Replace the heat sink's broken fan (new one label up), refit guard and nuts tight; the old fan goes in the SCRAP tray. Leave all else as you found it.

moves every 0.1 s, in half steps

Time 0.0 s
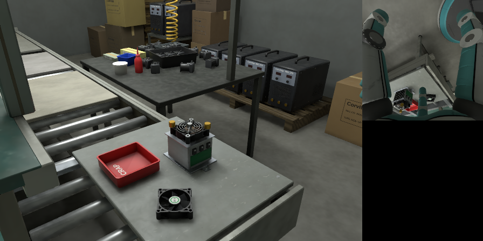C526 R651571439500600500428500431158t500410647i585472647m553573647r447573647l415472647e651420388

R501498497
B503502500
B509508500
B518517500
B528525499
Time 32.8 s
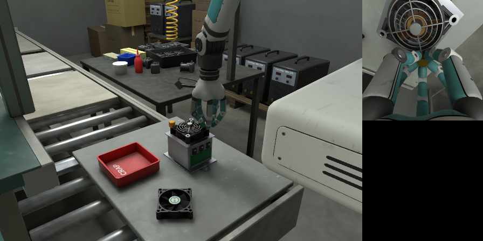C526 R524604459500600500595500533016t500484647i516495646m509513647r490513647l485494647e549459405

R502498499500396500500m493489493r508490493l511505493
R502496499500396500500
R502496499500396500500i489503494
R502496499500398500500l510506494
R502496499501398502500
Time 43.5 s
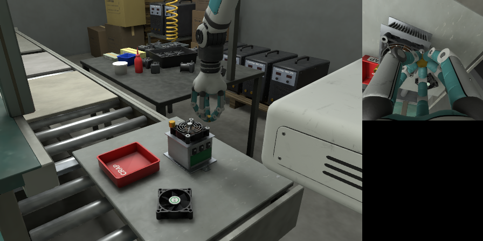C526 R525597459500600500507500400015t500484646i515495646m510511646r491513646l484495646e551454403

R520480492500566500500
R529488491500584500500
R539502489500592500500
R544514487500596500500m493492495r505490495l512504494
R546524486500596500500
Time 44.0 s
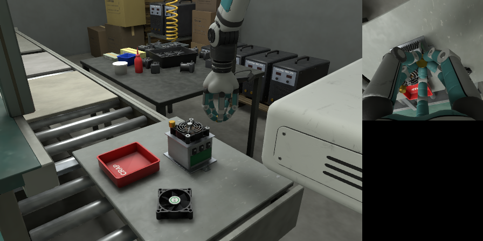C526 R534598456500600500432500427015t500484646i514495646m509511646r491513646l484495646e555451402

R546532486500596500500
R542538485500596500500
R540542486500596500500
R534546488500596500500
R532550489500596500500i488502494m492492494l512504493
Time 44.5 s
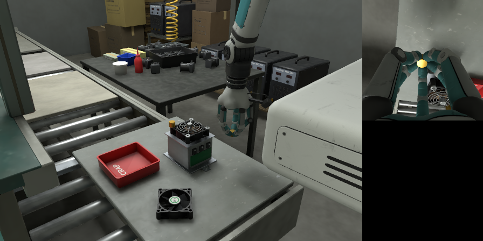C526 R544610453500600500400500509015t500484646i514495646m509512646r491513646l484495646e559456407

R527550491500596500500
R523550493500596500500
R519552494500596500500
R515552494500594500500
R510546494500592500500
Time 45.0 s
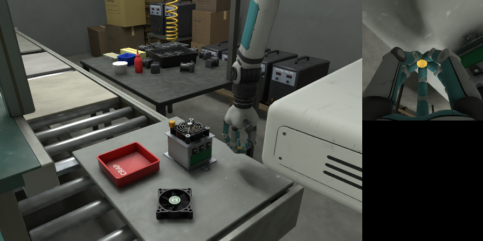C526 R549623452500600500438500579015t500484646i514495646m509512646r491513646l484495646e561467413

R507540497502586499500t500509495i489501494r505489494
R506534498502568499500
R504530499500548500500
R501528497500528500500
R501524497
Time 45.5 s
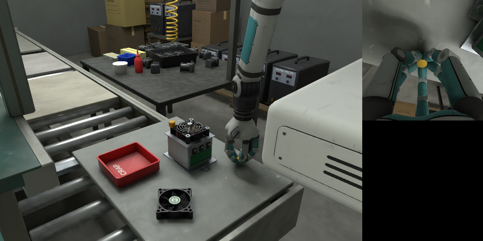C526 R550633452500600500490500599015t500484646i514495646m509512646r490513646l484495646e560475415

R501512497500502500500
hold
hold
R499498498500502500500t500507497i492501496m495494496r504492495l510503495
Rt500502499i497500499m498498499r501497499l503501499
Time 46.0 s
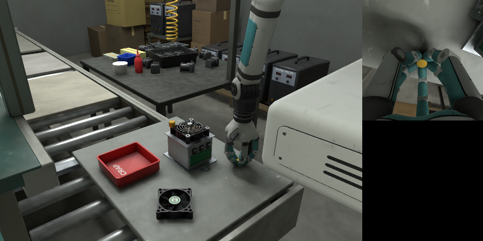C526 R550635451500600500492500600016t500483647i515495646m509512646r490513646l484494646e560477416

Rt500499500i501500500m500501500r500501500l499500500
R502498499m500501500
Rm500501500r499501500
R502496499t500499500i501499500m501501500l499500500
R501484497t500497500i503499500m502502500r498502500l497499500
R501472497500502500500t500493499i507497499m505506499r496505499l493498499
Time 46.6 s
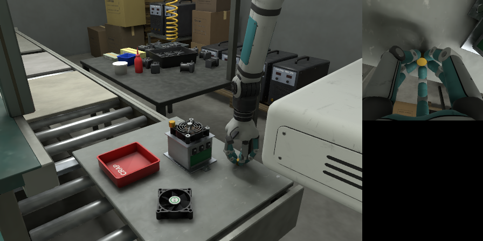C526 R550633451500600500492500600022t500480647i518495647m511514647r489515647l481494647e560476416

R499458498500508500500t500494500i507497500m504506500r496505500l494498500
R497444499500516500500i505498500l496499500
R488426503500540500500
R478410504500564500500m501501500
R464406506500580500500r500501500
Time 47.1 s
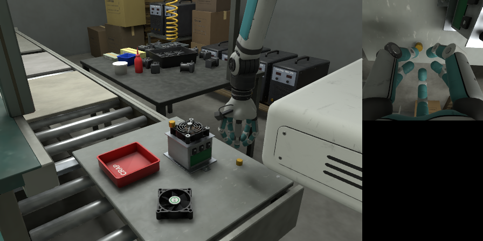C526 R547614452500600500529500596033t500475647i523492646m514520646r485520647l476492646e560462410

R451412507500588500500
R440422511500592500500
R432432512500592500500
R426442515500590500500
R422452514500588500500
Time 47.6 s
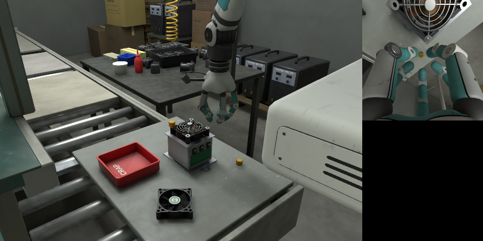C526 R529595456501600500591499541034t500475647i523492646m515520646r485520647l476492646e554450401

R418460516501586502500
R414470517501588502500
R410482517500590500500
R406500518500590500500
R412518516501586502500
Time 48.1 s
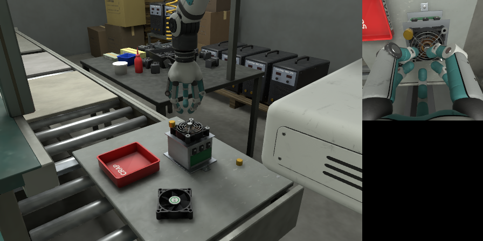C526 R506590460501600500595499467034t500475647i523492646m515520646r485520647l476492646e543455399

R432538512501570502500
R456552509501550502500
R480552504501528502500
R496542500
R502522499
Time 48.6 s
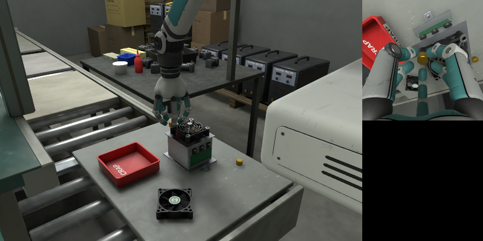C526 R495603462500600500574500433034t500475647i523492646m515520646r485520647l476492646e536468402

hold
hold
Rt500501500r500499500
R504500499500498500500t500504500i497501500m498497500r502497500l503501500
R504502499t500506500i496501500m497496500r503496500l504501500
R501500497500498500500t500506500r503496500l505501500
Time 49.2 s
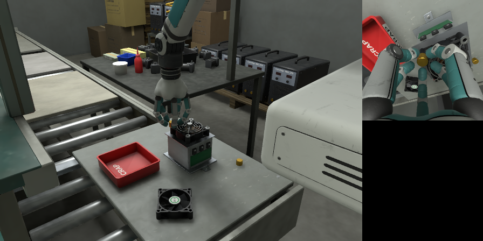C526 R495604462500600500575500434028t500478647i522493646m513518647r487518647l478493647e536469402

R501498497t500506500i496502500m497496500r503496500l505501500
R502498499500494500500t500506500i496502500m497496500r503496500l505502500
R502498499500484500500t500502500i496502500m497496500r503495500l505502500
R504498499500462500500t500500499i495501500m497496500r503495500l505502500
R504498499500436500500i499500500m500499500r501499500l505502500
